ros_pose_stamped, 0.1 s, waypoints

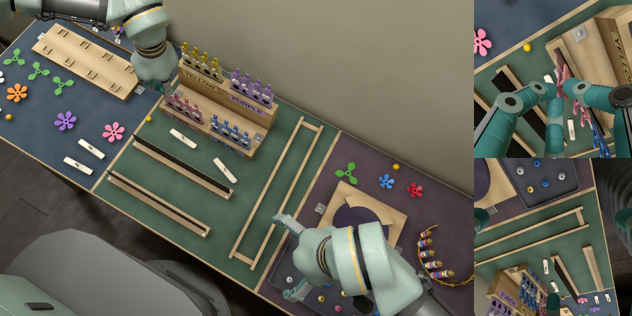R 365 -219 199, 6 17 -98, -62 78 9, 135, tips 0 -76 146, 65 37 147, -65 38 146. L 542 220 144, 0 3 -100, 100 2 0, 4, tips 0 20 145, 4 0 146, -5 -1 145. Base. Camera 224 -139 897, 32 16 -93, 51 -86 3
right_pose: {position: {x: 0.3655, y: -0.2185, z: 0.1990}, orientation: {x: -0.326, y: 0.941, z: 0.069, w: 0.057}}
right_gripper: {position: 0.1349}
right_thumb: {thumb_x: 0.0000, thumb_y: -0.0759, thumb_z: 0.1465}
right_index: {index_x: 0.0649, index_y: 0.0372, index_z: 0.1470}
right_middle: {middle_x: -0.0654, middle_y: 0.0381, middle_z: 0.1463}
left_pose: {position: {x: 0.5423, y: 0.2203, z: 0.1445}, orientation: {x: -0.700, y: -0.714, z: -0.009, w: 0.011}}
left_gripper: {position: 0.0038}
left_thumb: {thumb_x: 0.0000, thumb_y: 0.0201, thumb_z: 0.1447}
left_index: {index_x: 0.0041, index_y: -0.0001, index_z: 0.1459}
left_middle: {middle_x: -0.0055, middle_y: -0.0005, middle_z: 0.1453}
base: {forward: 0.0000, left: 0.0000, turn_left: 0.000}

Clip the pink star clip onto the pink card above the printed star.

right_pose: {position: {x: 0.3654, y: -0.2185, z: 0.1990}, orientation: {x: -0.325, y: 0.941, z: 0.069, w: 0.055}}
right_gripper: {position: 0.1354}
right_thumb: {thumb_x: 0.0000, thumb_y: -0.0763, thumb_z: 0.1464}
right_index: {index_x: 0.0652, index_y: 0.0373, index_z: 0.1469}
right_middle: {middle_x: -0.0656, middle_y: 0.0381, middle_z: 0.1464}
left_pose: {position: {x: 0.5419, y: 0.2203, z: 0.1309}, orientation: {x: -0.699, y: -0.715, z: -0.005, w: 0.003}}
left_gripper: {position: 0.0271}
left_thumb: {thumb_x: 0.0000, thumb_y: -0.0036, thumb_z: 0.1314}
left_index: {index_x: -0.0278, index_y: 0.0159, index_z: 0.1152}
left_middle: {middle_x: 0.0254, middle_y: 0.0148, middle_z: 0.1169}
base: {forward: 0.0007, left: -0.0004, turn_left: -0.001}
